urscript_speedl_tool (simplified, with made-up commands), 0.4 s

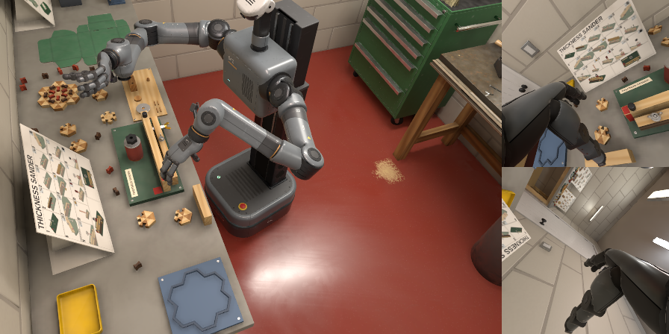R -447 783 865, -76 -13 -63, 65 -22 -73, 96, tips 17 -13 122, 29 106 123, 6 107 125, -18 107 121. L -149 1010 753, 0 100 0, 80 0 60, 96, tips 17 13 122, 29 -106 123, 6 -107 125, -18 -107 121. Base. Camera 1230, 6 80 60, 100 -8 0

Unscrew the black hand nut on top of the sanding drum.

right: speedl(in_tool([0.105, 0.003, 0.039, 0.39, 0.77, 0.74]), a=5)
right: rq_move(0)
right: set_thumb([0.000, 0.000, 0.000])
right: set_index([0.000, 0.000, 0.000])
right: set_middle([0.000, 0.000, 0.000])
right: set_ring([0.000, 0.000, 0.000])
left: speedl(in_tool([0.000, 0.000, 0.000, 0.00, 0.00, 0.00]), a=5)
left: rq_move(0)
left: set_thumb([0.000, 0.000, 0.000])
left: set_index([0.000, 0.000, 0.000])
left: set_middle([0.000, 0.000, 0.000])
left: set_ring([0.000, 0.000, 0.000])
set_base([0.000, 0.000, 0.000])
